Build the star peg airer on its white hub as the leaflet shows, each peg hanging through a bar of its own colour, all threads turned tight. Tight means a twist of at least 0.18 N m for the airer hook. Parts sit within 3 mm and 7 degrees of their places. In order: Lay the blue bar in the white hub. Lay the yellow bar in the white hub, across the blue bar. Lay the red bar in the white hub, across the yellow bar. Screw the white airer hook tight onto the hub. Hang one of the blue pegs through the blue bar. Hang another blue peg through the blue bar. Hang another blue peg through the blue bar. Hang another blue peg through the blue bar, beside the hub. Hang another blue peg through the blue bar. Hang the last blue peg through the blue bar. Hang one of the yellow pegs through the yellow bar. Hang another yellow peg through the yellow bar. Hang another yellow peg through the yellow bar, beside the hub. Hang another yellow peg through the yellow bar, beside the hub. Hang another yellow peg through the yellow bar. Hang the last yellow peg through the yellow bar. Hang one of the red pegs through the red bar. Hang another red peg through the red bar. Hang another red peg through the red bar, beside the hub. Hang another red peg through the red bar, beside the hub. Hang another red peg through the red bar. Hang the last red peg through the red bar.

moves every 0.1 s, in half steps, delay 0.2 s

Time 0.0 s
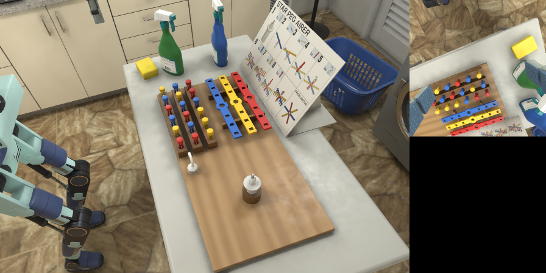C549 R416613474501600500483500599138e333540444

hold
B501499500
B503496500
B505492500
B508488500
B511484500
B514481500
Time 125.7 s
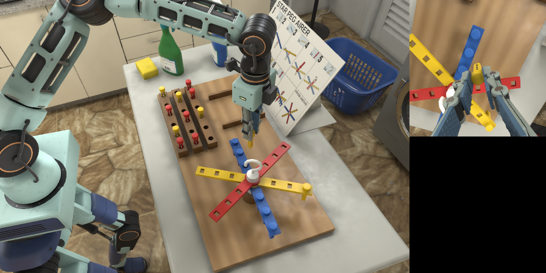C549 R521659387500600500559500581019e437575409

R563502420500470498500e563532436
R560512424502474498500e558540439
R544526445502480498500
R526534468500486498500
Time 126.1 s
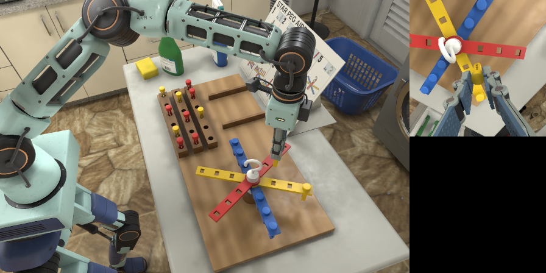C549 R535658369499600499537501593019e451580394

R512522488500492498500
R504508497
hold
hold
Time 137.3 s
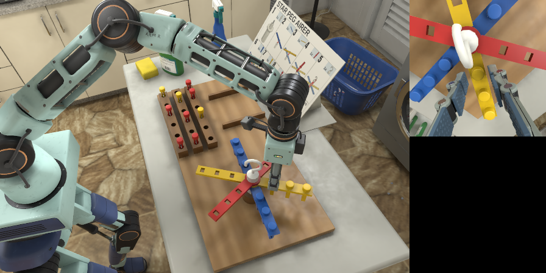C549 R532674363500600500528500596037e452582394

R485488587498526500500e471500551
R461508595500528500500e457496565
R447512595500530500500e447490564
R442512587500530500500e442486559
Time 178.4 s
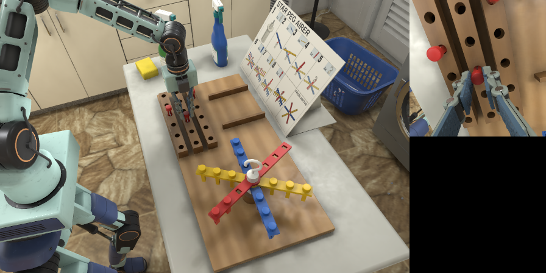C549 R471688439500600500596500529019e393577435

R517422463498516502500e497472480
R528432441498524502500e511474478
R537448422500530500500e525480480
R541466411500534500500e536488485
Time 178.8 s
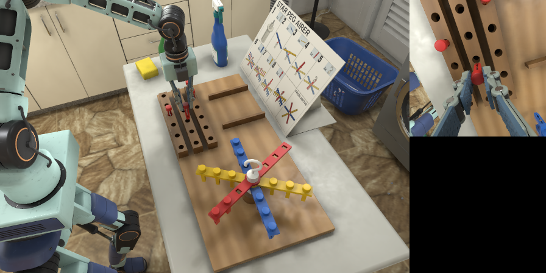C549 R473674436500600500597500524019e391571431

R545474406500536500500e542494486
R545478406498536500500
R543482409498536500500
R541484411498536500500
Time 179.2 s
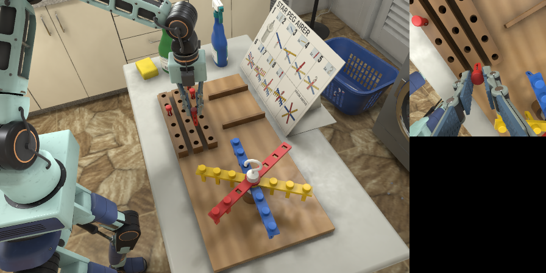C549 R481665417500600501600500499019e398568427

R541486411500536500500
R541486411500536498500e555510486
R541486411498536498500
R543484411498536498500
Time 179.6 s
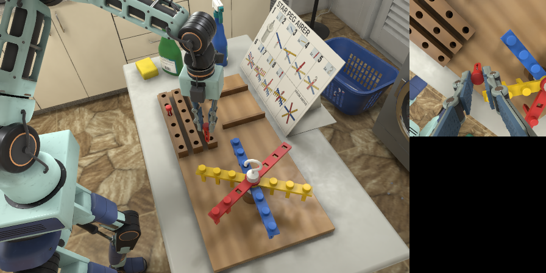C549 R490661397499600500596501471019e410568422

R544484404500536500500
R544488402500534500500e569516463
R544494404500532498500e569522461
R539508419500528498500
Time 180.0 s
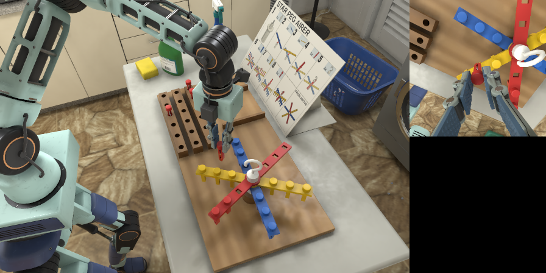C549 R501657374499600500582501443019e428571415

R526526444500522498500
R514528470498512498500
R505514491
hold
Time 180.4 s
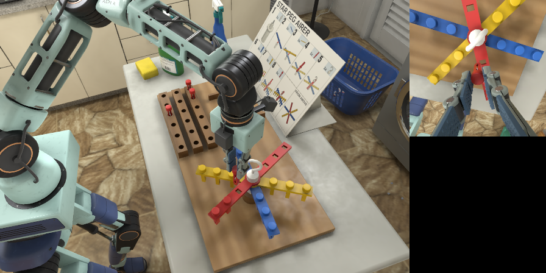C549 R508659359500600501571501429019e437575409

R500500500500500500500
hold
hold
R498506502
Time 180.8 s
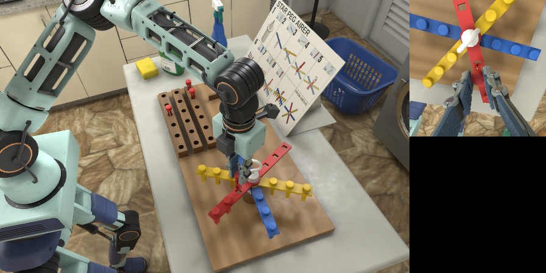C549 R508661358500600500570500428019e438576409

R498512502
R500518500
R500524500
R500534500
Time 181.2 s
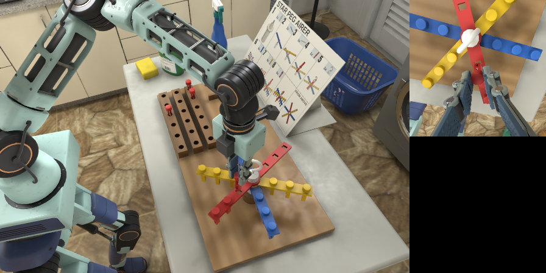C549 R508663358500600500570500428019e438576409

R500540500
R500544498
R500542498e511522508
R500530500
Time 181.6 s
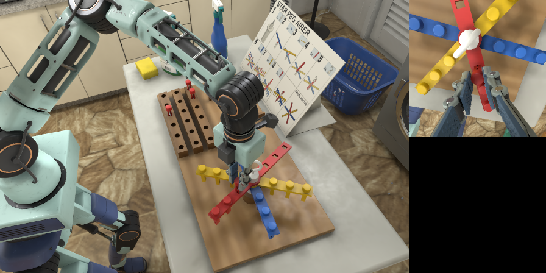C549 R508671358500600500570500428019e441580409

R500522500
hold
R500502500
hold
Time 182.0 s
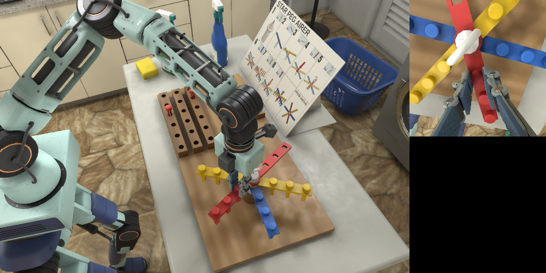C549 R508677358500600500570500428019e442582410

hold
R500500500500502500517
hold
R500500500500500500500
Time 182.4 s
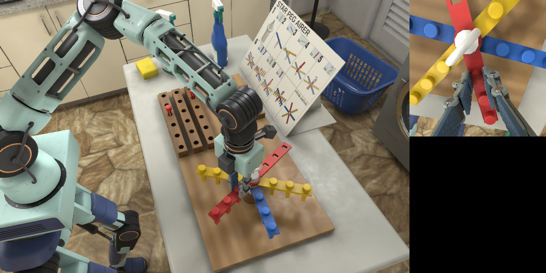C549 R508677358500600500570500428019e442582410

hold
R500496500
R499466504500496500500
R494436511500490500500
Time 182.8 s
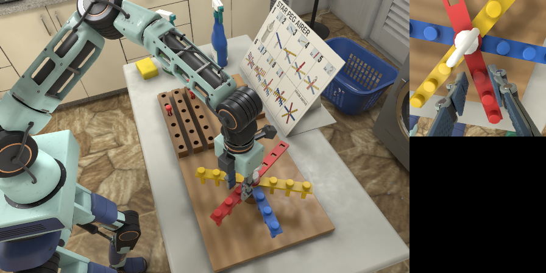C549 R508677358500600500569500428036e442582410

R479428535500484500500
R464438560500478500500e435462528
R453458580500474502500e427470537
R446474589500472502500e421472538
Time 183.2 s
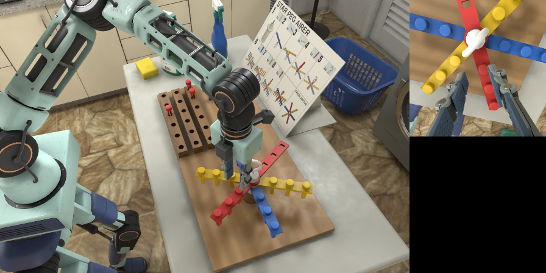C549 R505664363501600500575500434036e432574413

R446490589500472502500
R447498591500472502500
R447504591500472500500
R445508591500470502500e427492525
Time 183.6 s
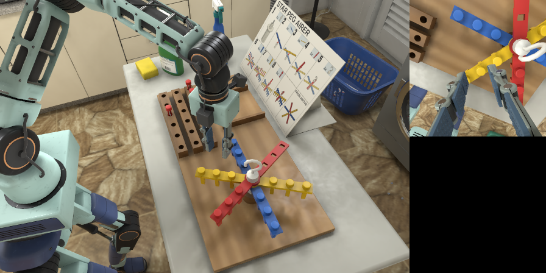C549 R495660380500600500586500450036e419569419

R446508589500470502500e433496522
R447510591500468502500e434496516
R445510593500468502500e435494512
R447510591500470502500e439496509
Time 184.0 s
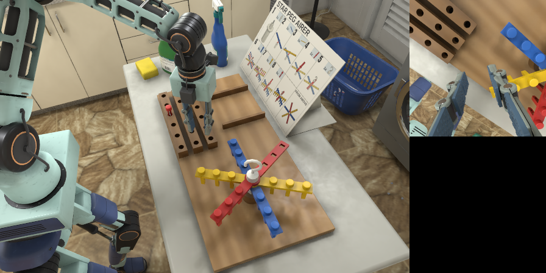C549 R482661403500600500596499473036e398567425

R449512590500470500500e443500508
R447514591502470500500e446502506
R446520589502470502500e453506507
R448528587500472502500
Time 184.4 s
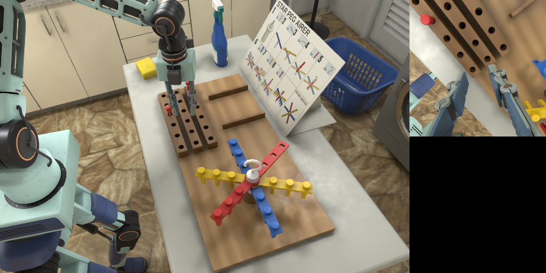C549 R472663421500600499600499494036e388566427

R451542582500474500500
R457554575502474500500
R469566551502478502500
R480574531502482502500e502532524
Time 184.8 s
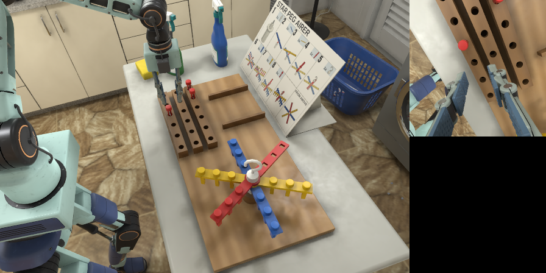C549 R459671442500600499598500518036e377570431

R492564513502490500500
R498548502
R500526498
hold
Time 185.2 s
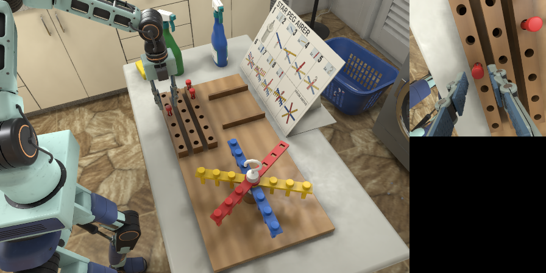C549 R455686448500600500596500529036e379577435

hold
hold
R502500500500500500464
hold
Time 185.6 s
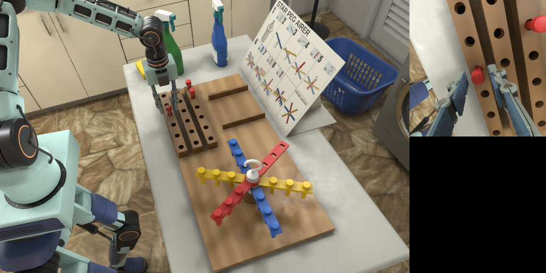C549 R455688448500600500596500529036e379577435

R500500500
hold
hold
hold
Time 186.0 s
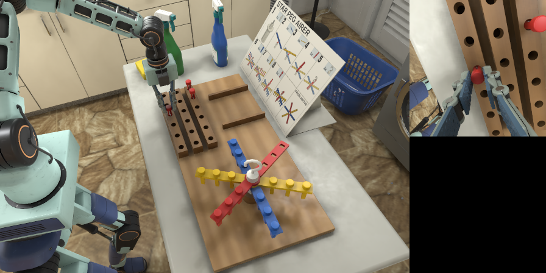C549 R456688448500600500596500529020e379577435

R500494500
R500466500
R502436498
R518422483500508500500
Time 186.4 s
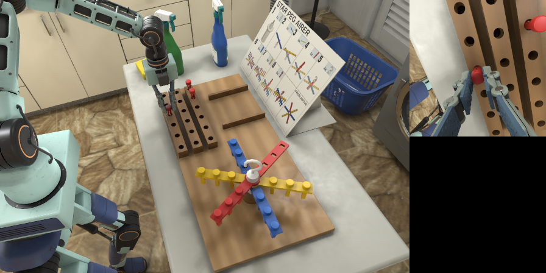C549 R456687448500600500596500529019e378575434

R535424466500518500500e512478484
R555444449498524502500
R568462437498528502500
R573474431500530500500
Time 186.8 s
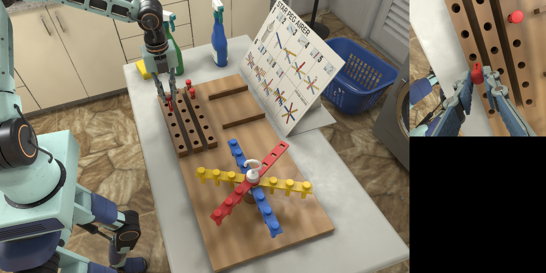C549 R459672444501600501597499523019e378570430

R573478431500530500500
R574480428500532498500
R578484426500534498500e566514498
R576486428500534498500e570520498
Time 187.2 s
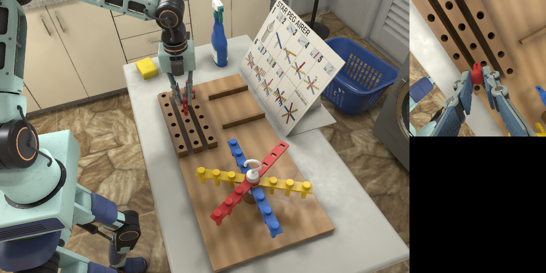C549 R477664428499600500600501497019e395569429

R574488428500534500500e573518491
R574486428500534500500
R574486428500532498500
R576486428500534498500
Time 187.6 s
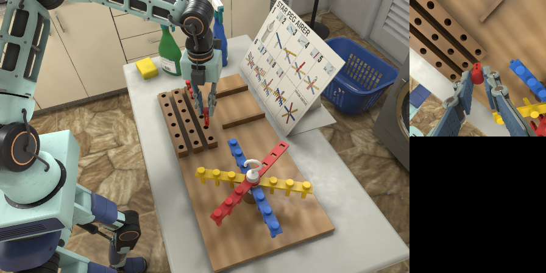C549 R491661413500600500597500474019e407572428

R576488428500534498500
R576488428500532498500e578526468
R574488428500530498500e578530464
R574494426500528498500
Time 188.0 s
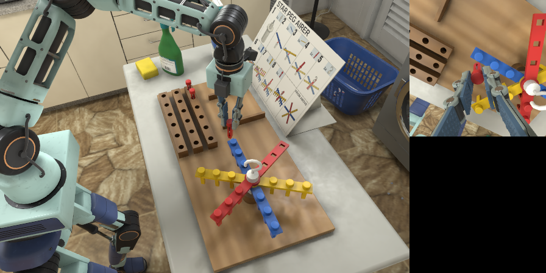C549 R508658397500600500587500450019e424576421

R571504431500526498500
R555518447500522498500
R532530471500514498500
R514522488500506498500
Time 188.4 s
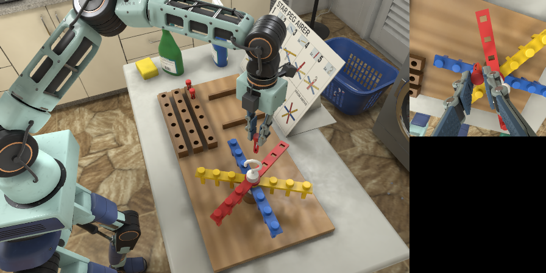C549 R525658379499600500572500431019e444584409

R504508497
hold
hold
R500500500500508500500
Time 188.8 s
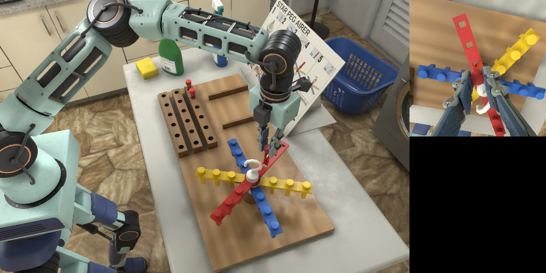C549 R528661377500600500569500428019e446586408

R498500500500516500500
R498500502500518500500
R498500502500518500500
R500500500500518500500
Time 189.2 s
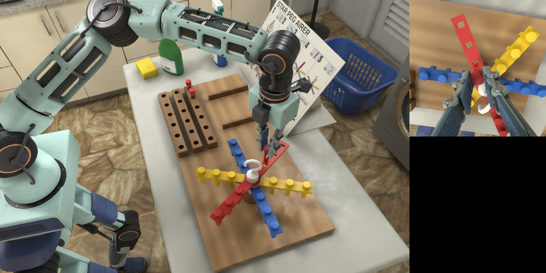C549 R528661377500600500564500423019e446586409

R498500500500518500500
R498500502500518500500e501510506
R498500502500518500500
R498502502500518502500
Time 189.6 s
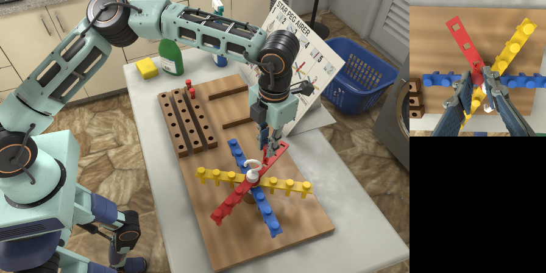C549 R528661377500600500554500416019e446587409

R498502500500516502500
R500502500500508500500
R500500500
hold
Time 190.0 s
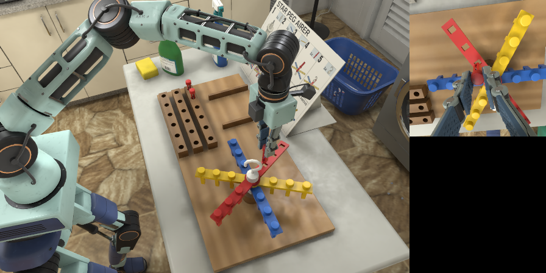C549 R527662378500600500542500409019e446588410

hold
R500504500
R502508500500498500500
R502512500
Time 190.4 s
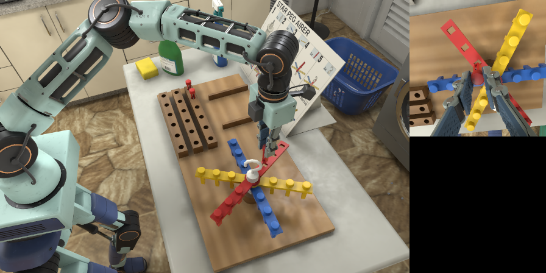C549 R527662378500600500541500409019e446588410

R500512500
R498512500
R500514500
R500522500
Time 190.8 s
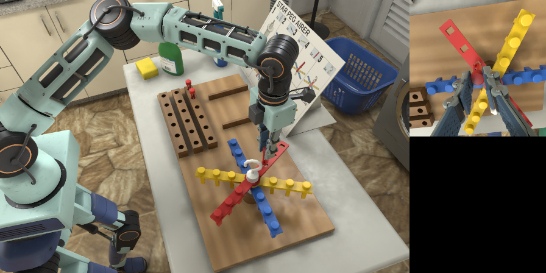C549 R528664377500600500542500409019e446589410

R500530500
R500534500
R500532500
R500534500e503518508
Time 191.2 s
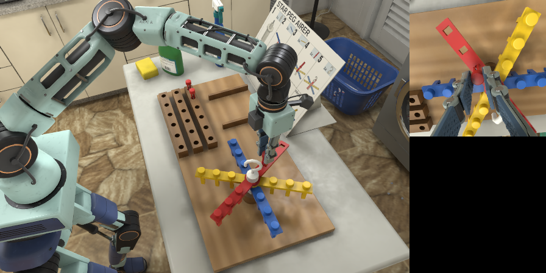C549 R528670378500600500542500409019e447591411

R498532500e503520510
R500518500
R500506500
hold
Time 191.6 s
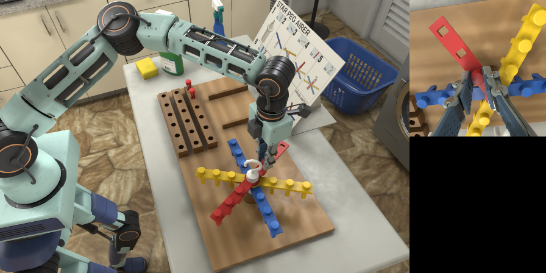C549 R527677378500600500542500409019e448594412

hold
R500500500500500500517
hold
hold
hold
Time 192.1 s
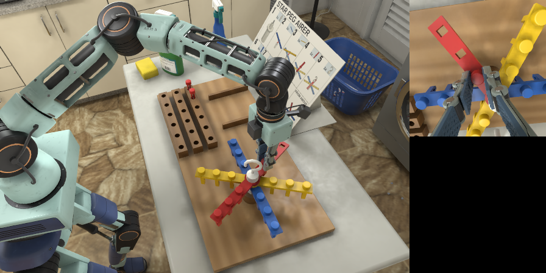C549 R527677378500600500542500409021e448595413

hold
hold
R500494500
R498468502500496500500
R496442511500488500500
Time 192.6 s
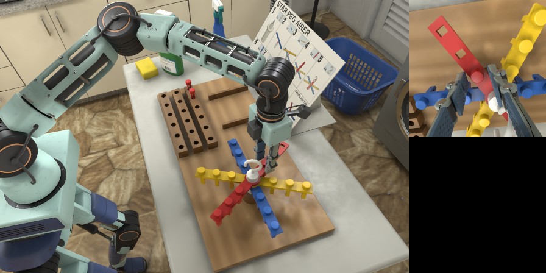C549 R527677377500600500542500409036e448595412

R479440535500480500500
R463458562500472500500
R453484580500466500500e444480545
R450500586500464500500
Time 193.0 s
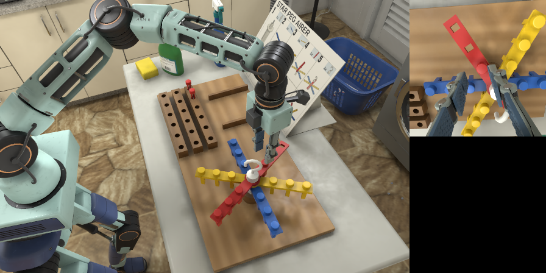C549 R524666383500600500552500415036e441587415

R448510589498464502500
R448510589498462502500
R450510586500462502500e444492533
R448510587500460500500e444494531
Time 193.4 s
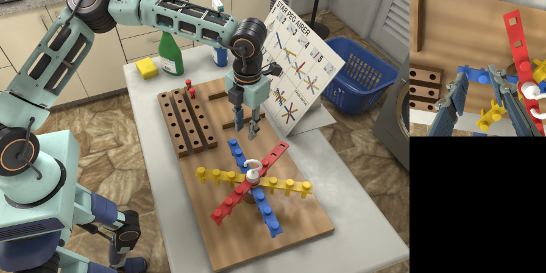C549 R513666402500600499574499432036e427584425

R448510587500460500500e443492527
R448508587500460502500e449492522
R452508586500460502500e452494519
R450510586502460500500e452496517
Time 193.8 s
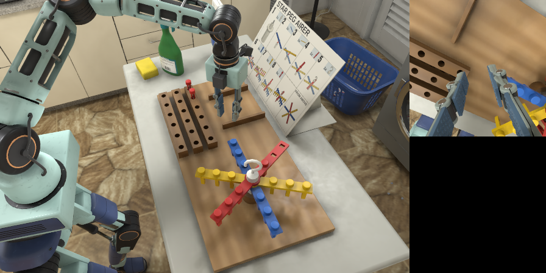C549 R502668421500600499591499458036e415582431

R448510589502460500500e454498515
R448510587500460502500e460500514
R450514586500462502500e462504514
R450518584500464500500e464508513
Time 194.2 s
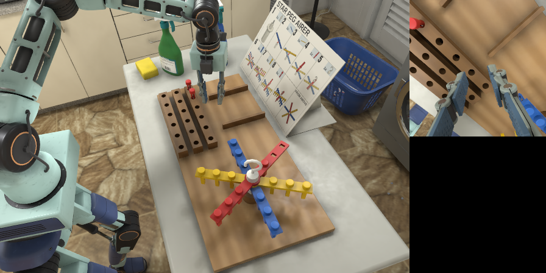C549 R493670438500600500599500484036e406582434

R452524584500466500500e468514515
R453530582502466500500e474516516
R461544566502470502500
R474554544500478500500
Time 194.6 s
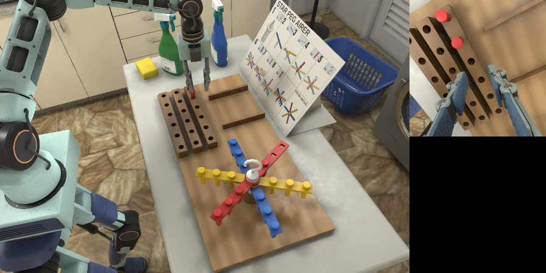C549 R480675460500600499599500515036e397585438

R487554522502488500500
R495544507
R500524498
hold
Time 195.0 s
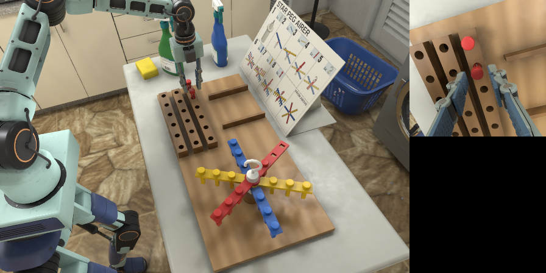C549 R476685468500600499596500529036e396589441

R500500500500500500500
hold
R502500500500500500464
hold
